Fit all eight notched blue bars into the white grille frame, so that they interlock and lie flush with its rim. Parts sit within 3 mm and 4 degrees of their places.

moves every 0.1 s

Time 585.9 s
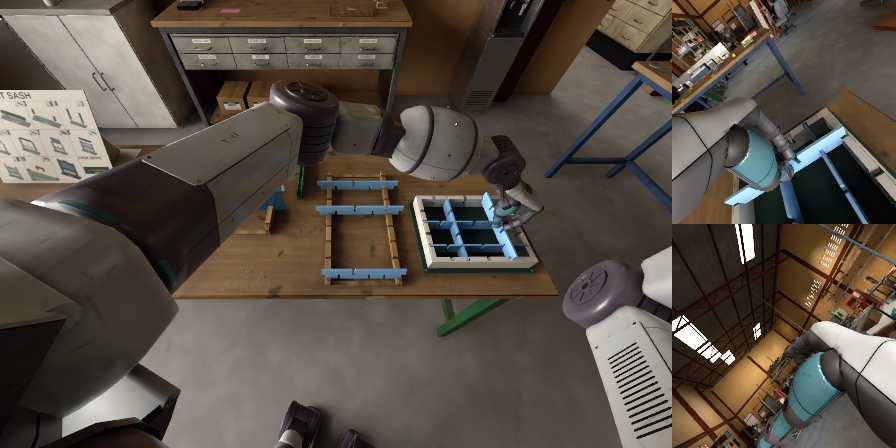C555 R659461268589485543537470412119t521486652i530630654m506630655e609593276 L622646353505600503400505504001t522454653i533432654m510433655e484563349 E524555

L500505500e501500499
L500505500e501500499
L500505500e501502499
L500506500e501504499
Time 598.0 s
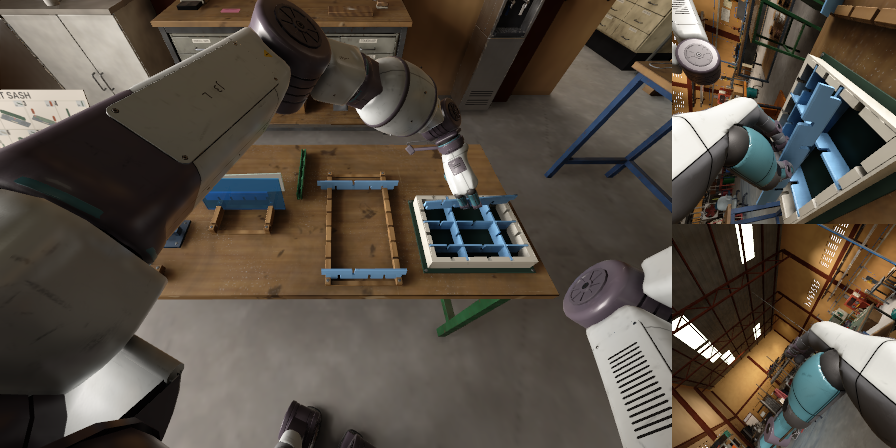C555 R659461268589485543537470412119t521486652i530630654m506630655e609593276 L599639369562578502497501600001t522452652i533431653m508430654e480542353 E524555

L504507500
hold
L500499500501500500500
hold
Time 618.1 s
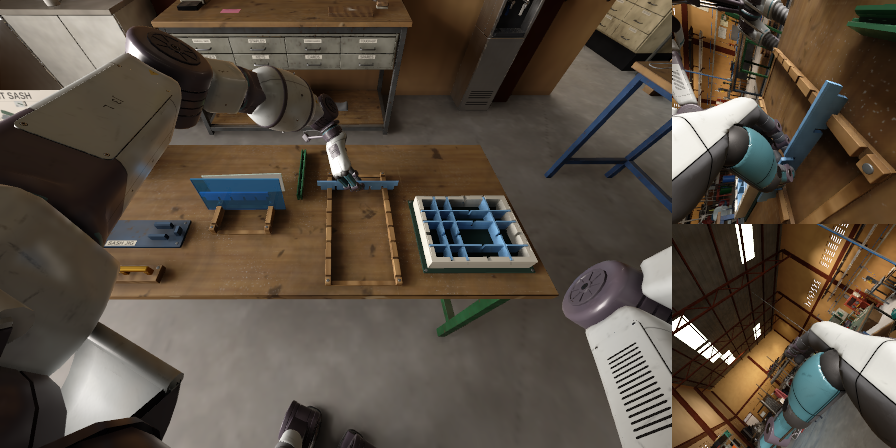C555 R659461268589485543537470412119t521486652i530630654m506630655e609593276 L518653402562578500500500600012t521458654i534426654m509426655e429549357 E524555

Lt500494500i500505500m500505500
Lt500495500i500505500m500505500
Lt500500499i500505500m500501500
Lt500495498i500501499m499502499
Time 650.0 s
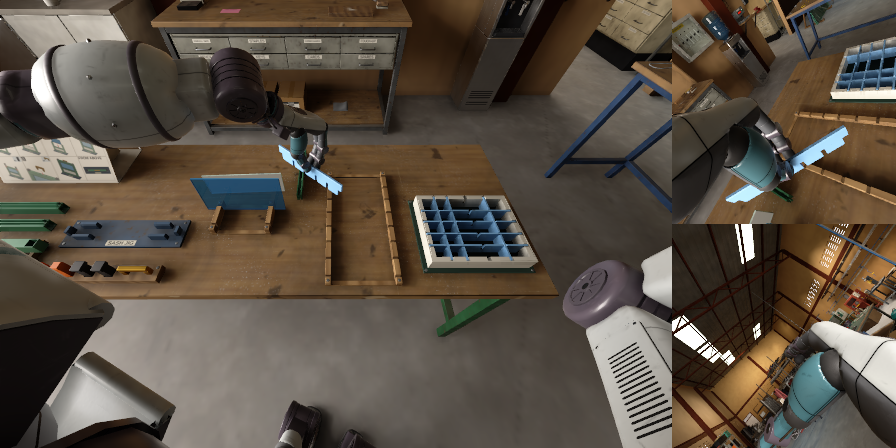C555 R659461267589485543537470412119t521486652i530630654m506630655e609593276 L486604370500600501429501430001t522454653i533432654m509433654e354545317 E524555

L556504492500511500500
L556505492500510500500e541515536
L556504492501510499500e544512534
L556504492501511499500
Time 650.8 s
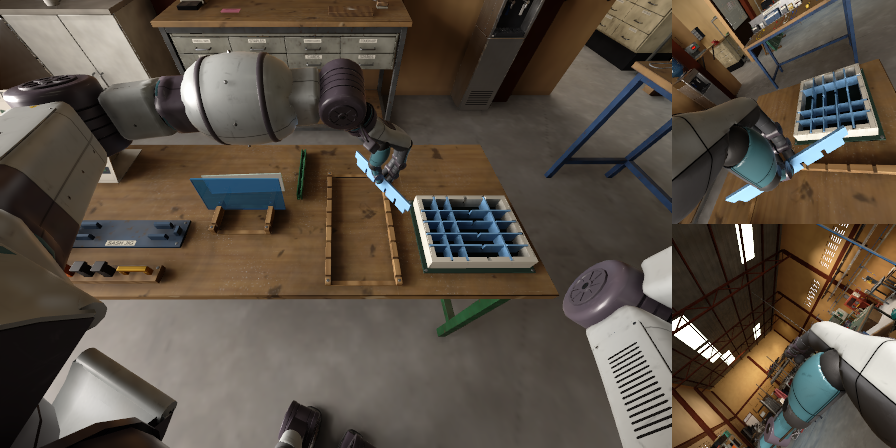C555 R659461268589485543537470412119t521486652i530630654m506630655e609593276 L533609364500600500411501454001t522454653i533432654m509433654e391558343 E524555

L556506493501511499500e550508520
L555506492501511499500e551509517
L555507492500510499500e552509515
L555506492500510499500e553507513
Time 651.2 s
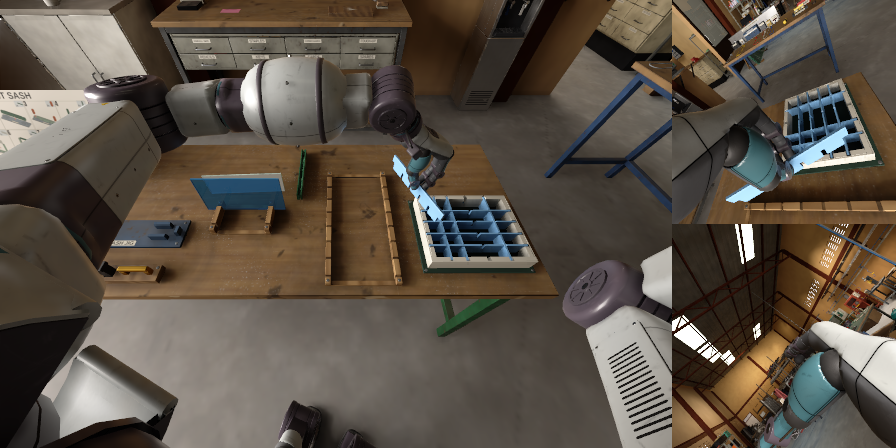C555 R659461268589485543537470412119t521486652i530630654m506630655e609593276 L556611361501600501405501468001t522454653i533432654m509433654e412561351 E524555

L555508493500511499500e553507510
L555509493501511500500e554507507
L555509493501510500500e554506505
L555512492500510499500e554507502
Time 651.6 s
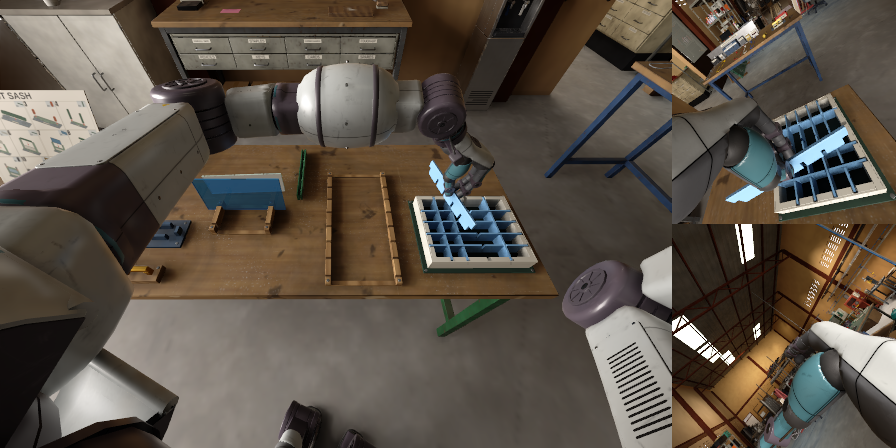C555 R659461268589485543537470412119t521486652i530630654m506630655e609593276 L576615358500600501402500481001t522454653i533432654m509433654e435564355 E524555

L554516493500510499500e552509499
L551519495501511499500e551510496
L548526495501510499500e548513494
L540533496501507499500
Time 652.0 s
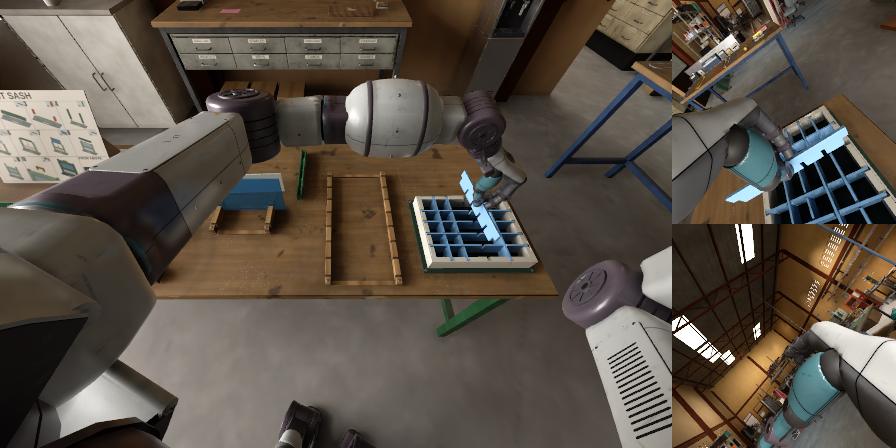C555 R659461268589485543537470412119t521486652i530630654m506630655e609593276 L599625355501600501400501497001t522454653i533432654m509433654e457567354 E524555

L530538496500504499500
L517535498500502499500t501486495
L507528500
L501515501
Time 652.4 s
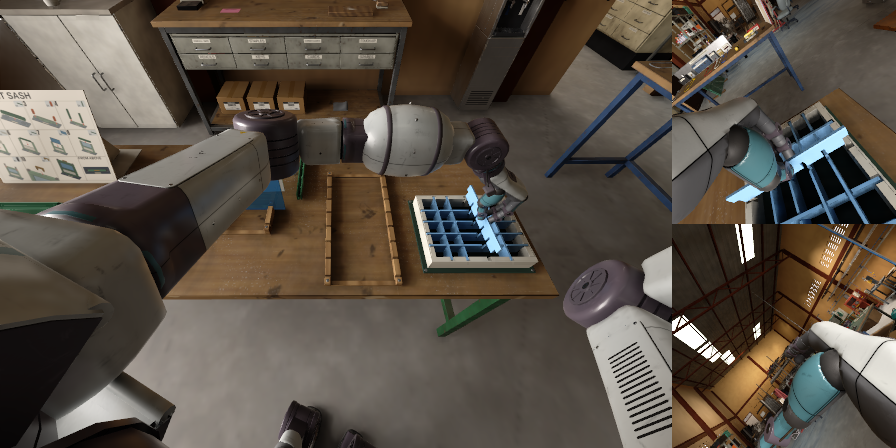C555 R659461267589485543537470412119t521486652i530630654m506630655e609593276 L606638354501600500400501500001t522454652i533432654m509433654e466575350 E524555

L499505500
hold
hold
L500500500
L500501500501501498500
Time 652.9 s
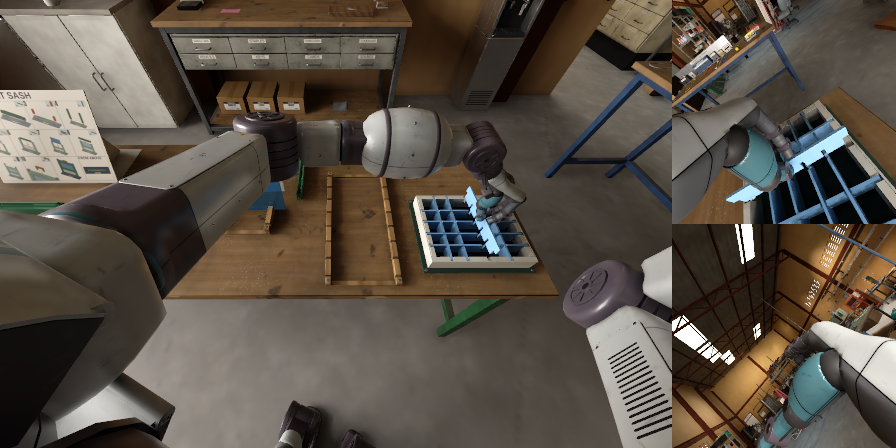C555 R659461267589485543537470412119t521486652i530630654m506630655e609593276 L606638354502600501400502500001t521454652i533432654m509433654e466576349 E524555

L499502500501501496500
L498503499501502495500
L498502500500502495500
L499503500500501497500
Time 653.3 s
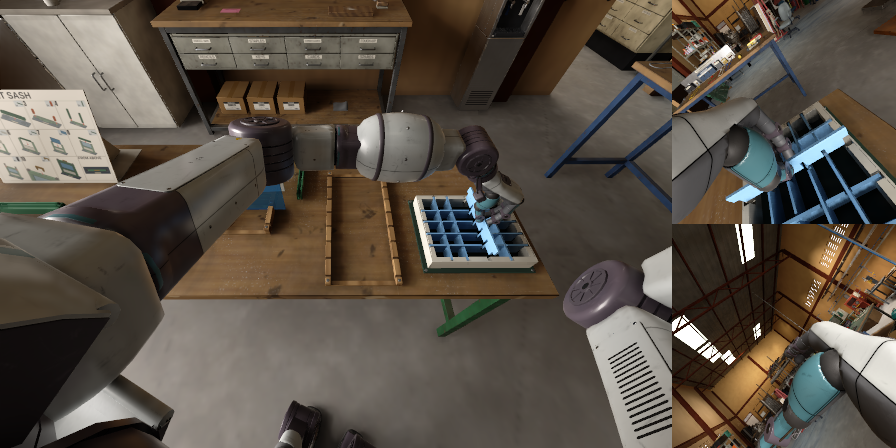C555 R659461267589485543537470412119t521486652i530630654m506630655e609593276 L606639354508600502400508502001t521454652i533432654m509433654e463578349 E524555

L500505500
L501507499e501500500
L500506499
L500505500
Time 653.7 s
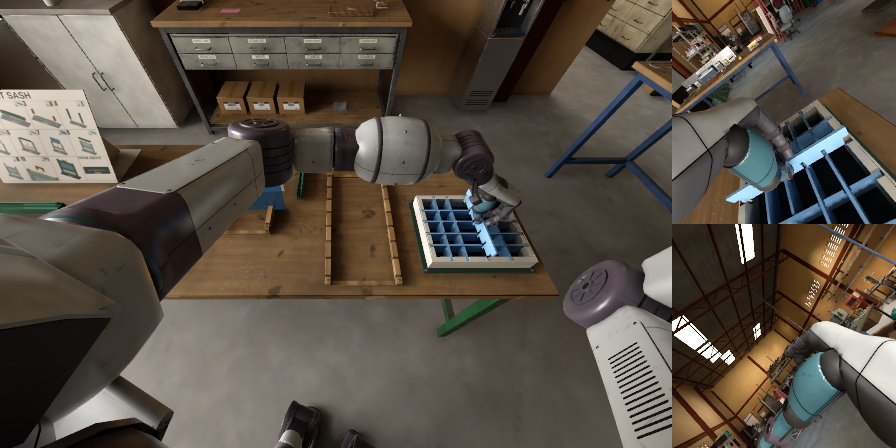C555 R659461267589485543537470412119t521486652i530630654m506630655e609593276 L606641354509600502400509502001t521454652i533432654m509433654e462579349 E524555

L500505500
L500506500
L500506500
L500506500
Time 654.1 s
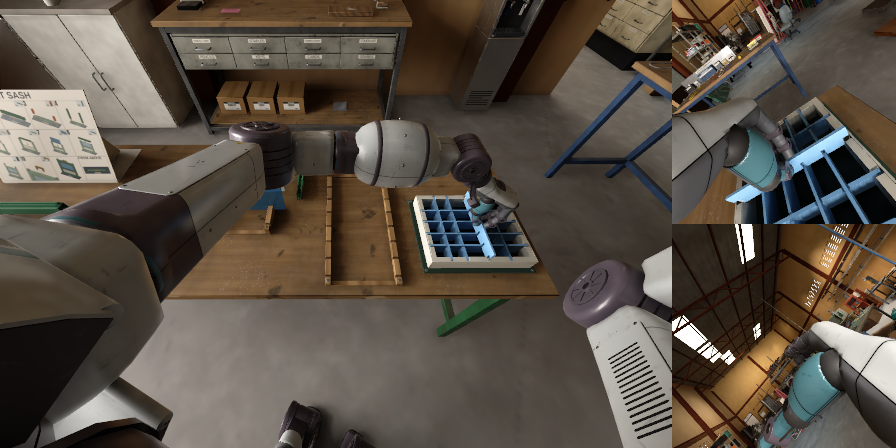C555 R659461267589485543537470412119t521486652i530630654m506630655e609593276 L606644354509600501400509502001t521454652i533432654m509433654e462580348 E524555

L500505500
L500505500
L499506500
L499506500
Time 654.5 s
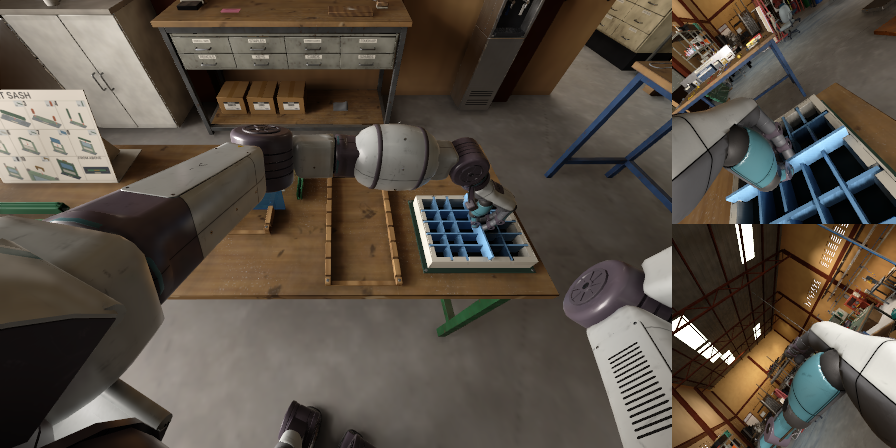C555 R659461267589485543537470412119t521486652i530630654m506630655e609593276 L606646354509600501400509502001t521454652i533432654m509433654e463582348 E524555

L500505500
L500505500
L500506500
L500506500
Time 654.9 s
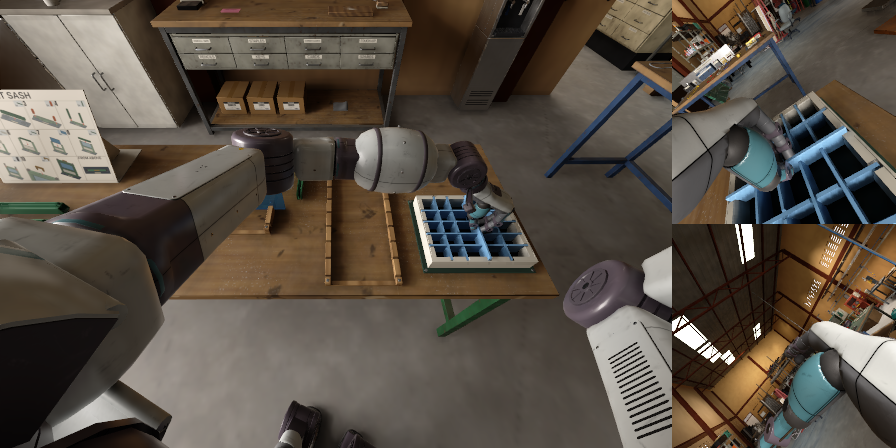C555 R659461267589485543537470412119t521486652i530630654m506630655e609593276 L606649354509600502400509502001t521454652i533433654m509433654e463583347 E524555

L500506500
L499507500
L499507499
hold
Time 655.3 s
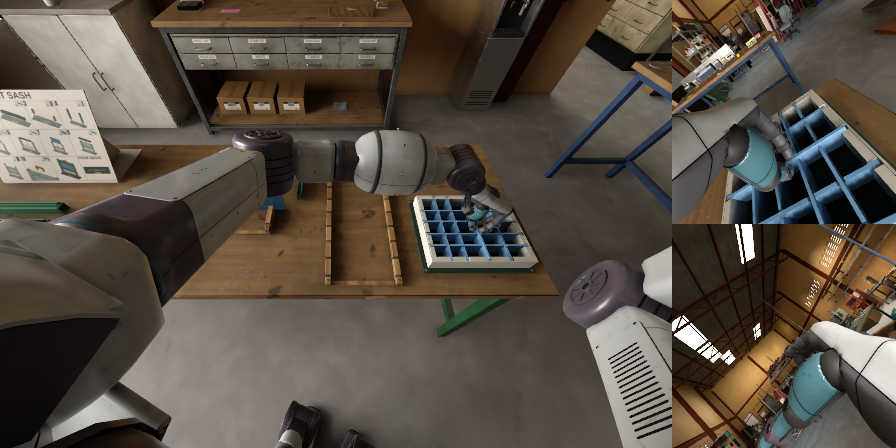C555 R659461267589485543537470412119t521486652i530630654m506630655e609593276 L606650354509600502400509502001t521454652i533433654m509433654e463584347 E524555

hold
L500503500
hold
L500502500
L500500500
L500497500
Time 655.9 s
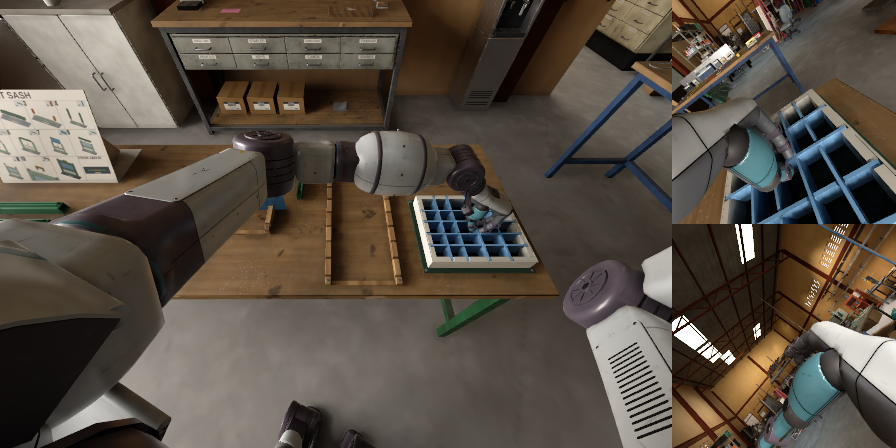C555 R659461267589485543537470412119t521486652i530630654m506630655e609593276 L606651354509600501400509502001t521454652i533433654m509433654e463584347 E524555

L500497500500500502500
L502497500500500505500i499507498m500508496
L503498500500500508500
L503498500500500510500e522484501
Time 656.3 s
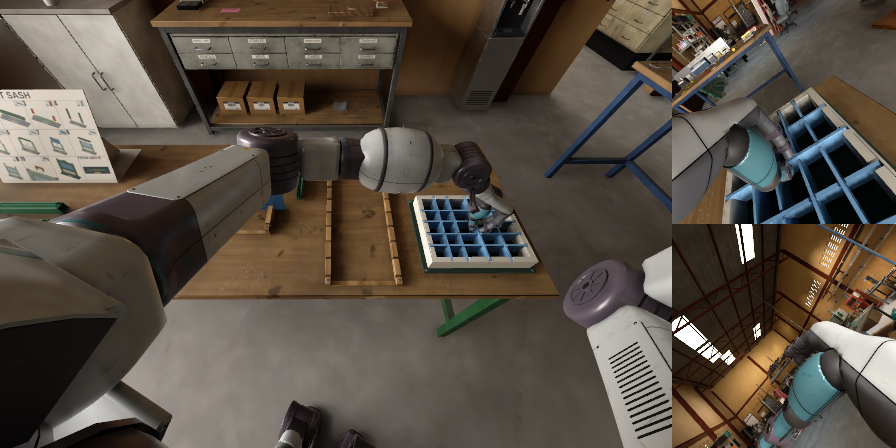C555 R659461267589485543537470412119t521486652i530630654m506630655e609593276 L606650354503600501400503502001t522454652i533433654m510433654e467582347 E524555

L503499499500500512500
L504499499500500512500
L503501499500500511500
L503501499500500510500
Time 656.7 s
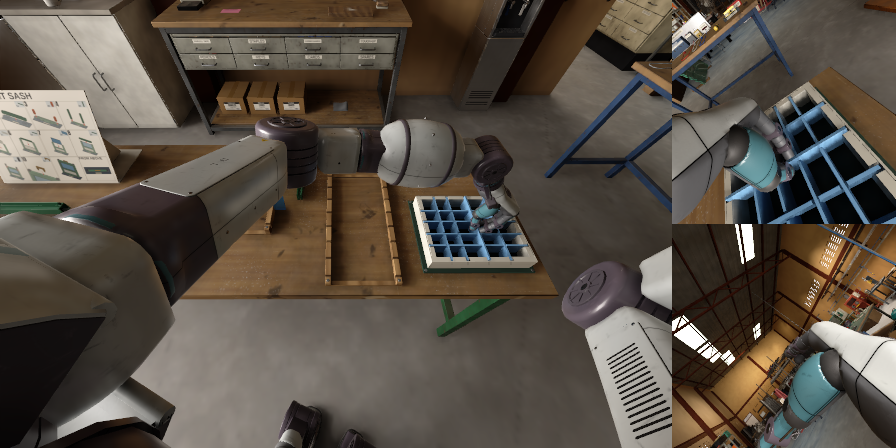C555 R659461268589485543537470412119t521486652i530630654m506630655e609594276 L607651354487599501401487502001t522455653i533433654m510433654e476577347 E524555

L502502499500500507500
L501504500
L500506500
L500507500
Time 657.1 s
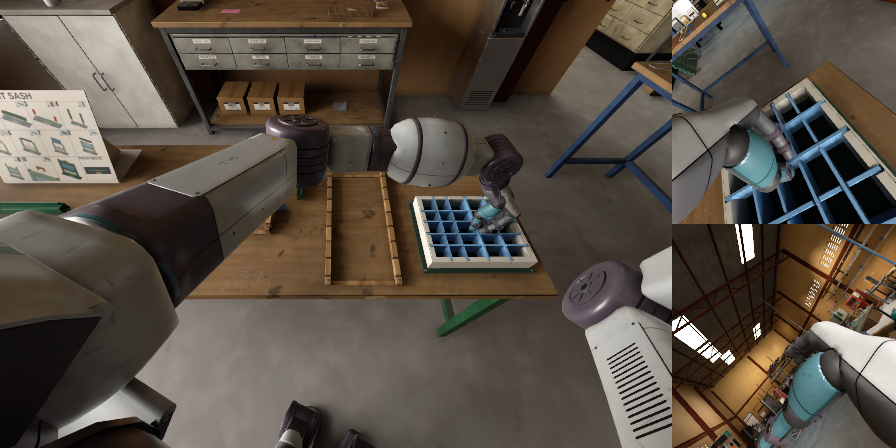C555 R659461268589485543537470412119t521486652i530630654m506630655e609594276 L607652354481598501402481502001t522455653i533434654m510434654e481576346 E524555

L500508499
Li500504498m499506497
L501501500500500500500
L500500500
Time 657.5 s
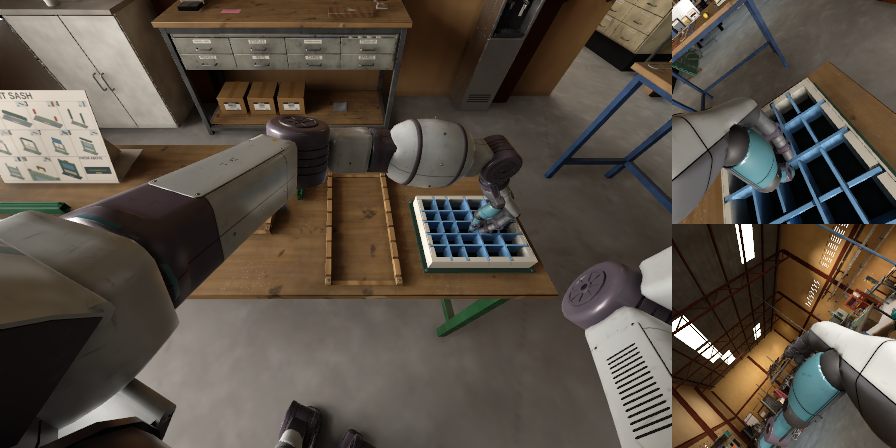C555 R659461268589485543537470412119t521486652i530630654m506630655e609594276 L608652355481598500402481501001t522456653i533434654m510434653e481576346 E524555

hold
hold
hold
hold
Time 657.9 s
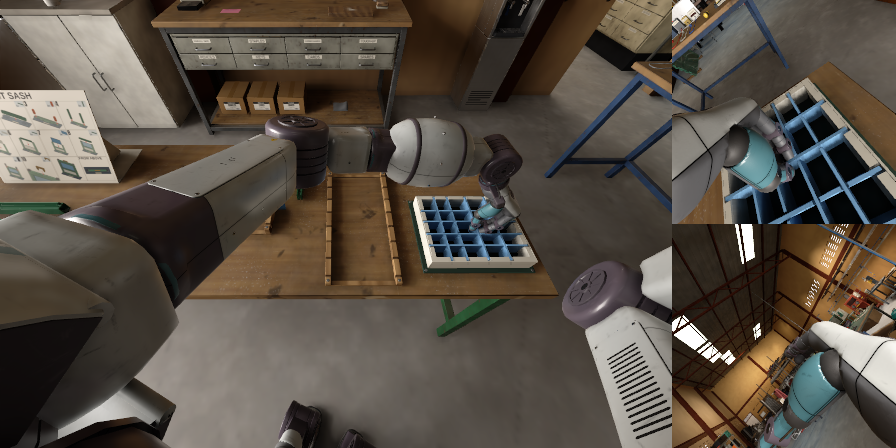C555 R659461268589485543537470412119t521486652i530630654m506630655e609594276 L607652354481598500402481501001t522456653i533434654m510434653e480576346 E524555

L500501499501501501500i499504499m499505497
Lt500492498i500502500m499503499
L500500499t500501500i500500499m500501500
L500500499i500500499m500499500
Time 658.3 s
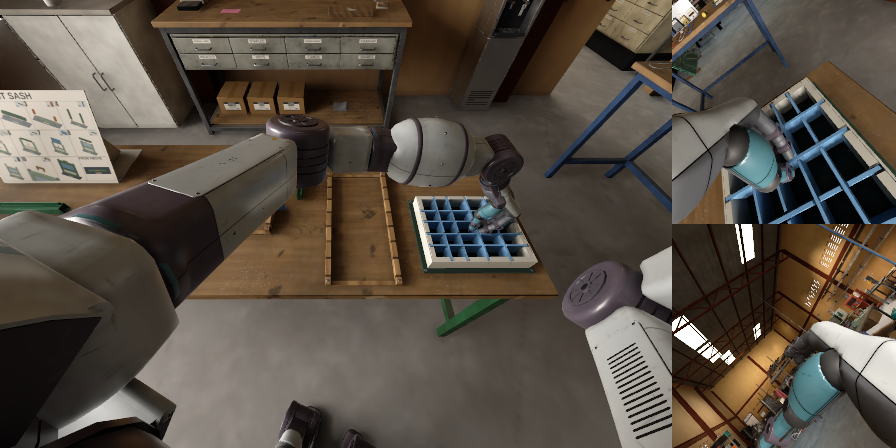C555 R659461268589485543537470412119t521486652i530630654m506630655e609594276 L607651354481598501402481502002t522456653i533434654m510434654e481576346 E524555

L500497499t500501500i500499500
L500489499i500498501m500498500
L501479499t500501499i500498500
L501471499t500505500i501493500m500494500
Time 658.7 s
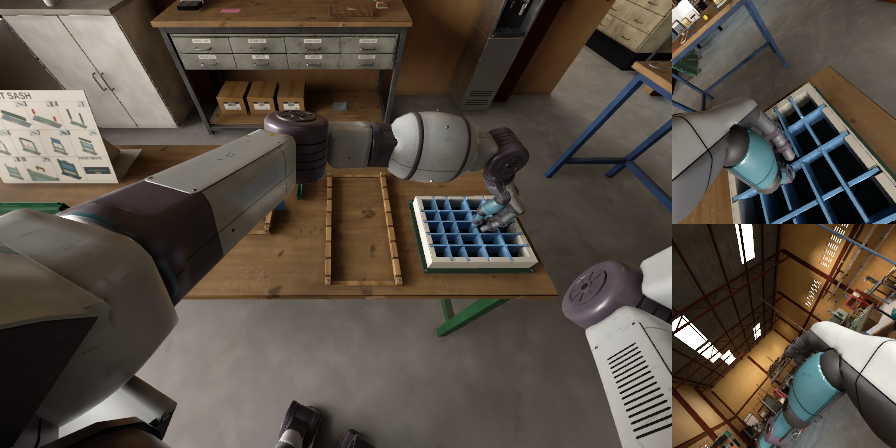C555 R659461268589485543537470412119t521486652i530630654m506630655e609593276 L607647354481598501402481502005t522458653i533432654m510432654e480574346 E524555

L499467500t500508500i501488500m500488500
L495459501t500511501i500486501m500486501e493478509
L490452502t500511500i500487500m499487500e488473511
L480452504t500509500i500491500m499491500e478475513
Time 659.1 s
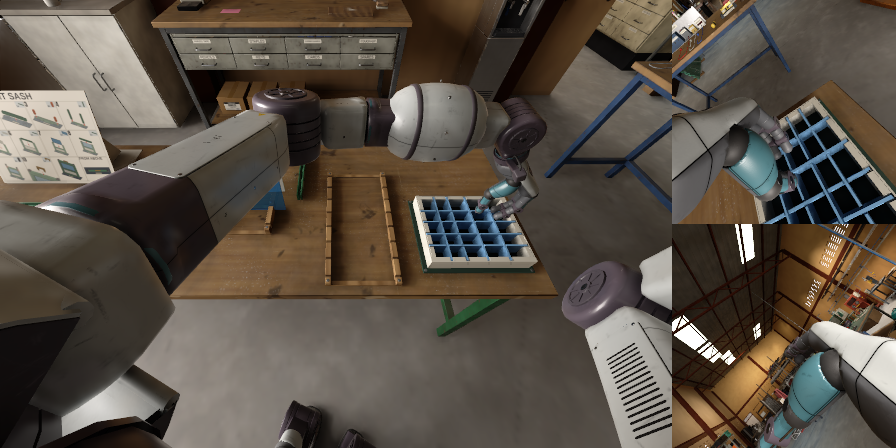C555 R659461268589485543537470412119t521486652i530630654m506630655e609594276 L605629355481598502402481502034t521470653i534416654m509416654e477566350 E524555

L469459505t500504500e469480513
L457470508e458486513
L450480509e452491511
L446491510e448497508
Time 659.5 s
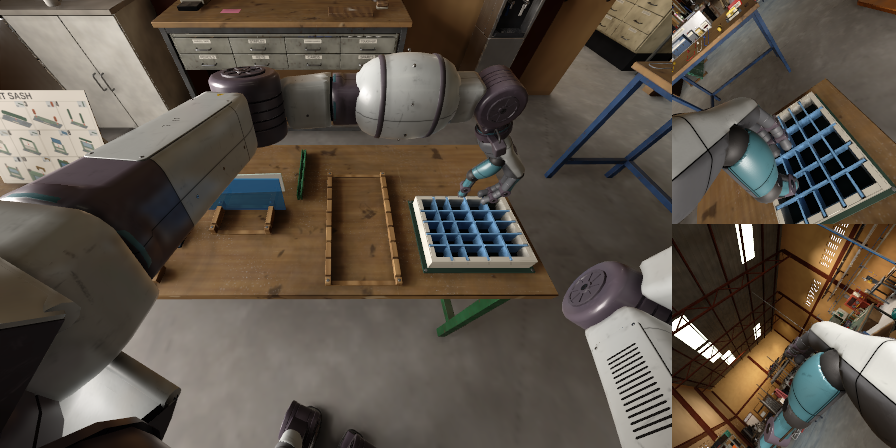C555 R659461268589485543537470412119t521486652i530630654m506630655e609594276 L587617357481598502402481502040t521473653i534412654m509412654e461559355 E524555

L445496510e447498505
L447499510e449499502
L451501509e453499500
L461501507e463499499
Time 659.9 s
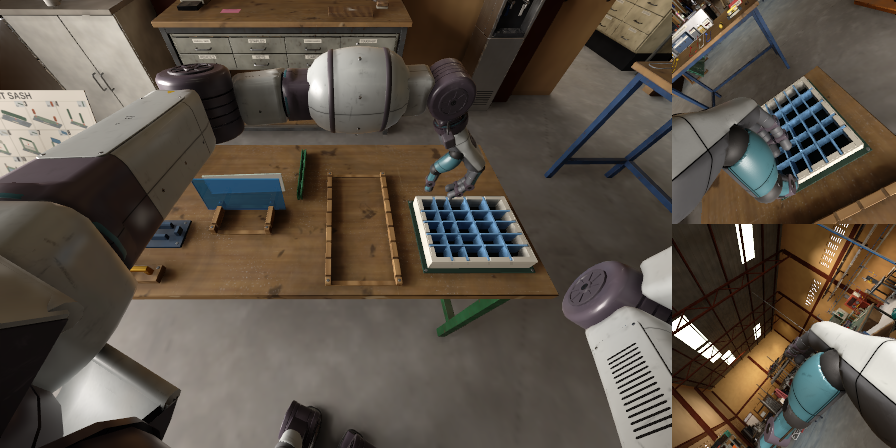C555 R659461268589485543537470412119t521486652i530630654m506630655e609594276 L566616361481598502402481502040t521473653i534412654m509412654e440559356 E524555

L472501505e473499498
L485501502
hold
hold
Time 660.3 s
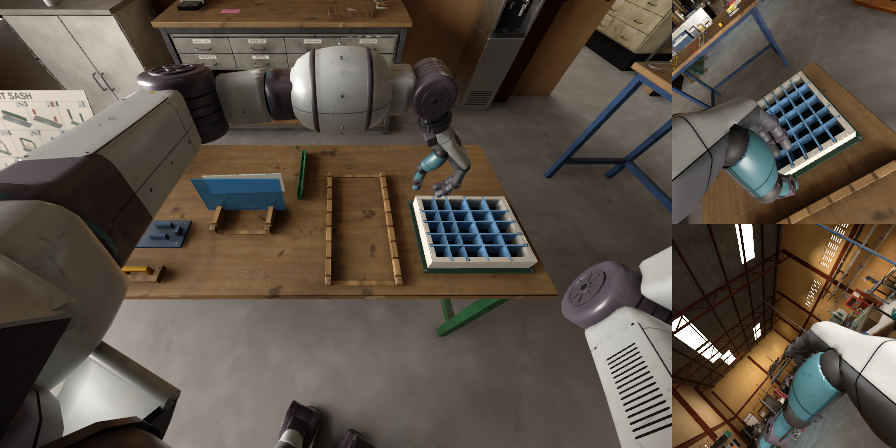C555 R659461268589485543537470412119t521486652i530630654m506630655e609594276 L561617362481598502402481502040t521473653i534412654m509412654e433558356 E524555

hold
hold
hold
hold
